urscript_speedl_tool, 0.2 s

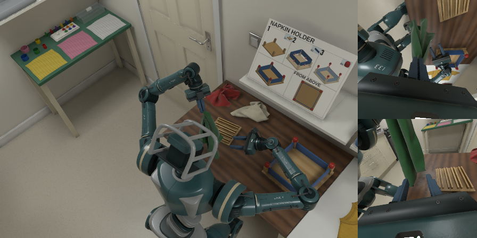R 82 1444 948, -87 34 37, 39 0 92, 46. L -61 1231 1010, 14 91 -39, 94 0 33, 2. Base. Camera 2369, -11 78 61, 99 14 0

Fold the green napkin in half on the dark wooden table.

speedl(in_tool([0.011, 0.030, 0.009, 0.13, 0.04, -0.07]), a=5) # right
rq_move(149) # right
speedl(in_tool([0.007, -0.003, -0.002, 0.15, 0.00, 0.34]), a=5) # left
rq_move(248) # left
set_base([0.000, 0.000, 0.00])
